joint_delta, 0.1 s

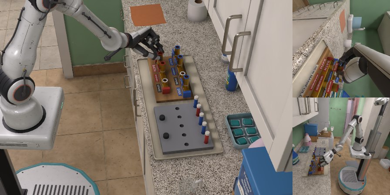R joints -42 24 122 15 -31 -61, 590 418 101, 78 -7 -62, 9 100 1, 17, tips 22 49 175, 33 86 178, 9 88 177, -15 61 80, -31 59 72. Torso joints 580. Camera 586 -1113 1352, -2 71 -71, 100 3 0

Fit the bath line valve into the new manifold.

R486524498566471473485t503526491i498486495m499488495r500500500l501500500
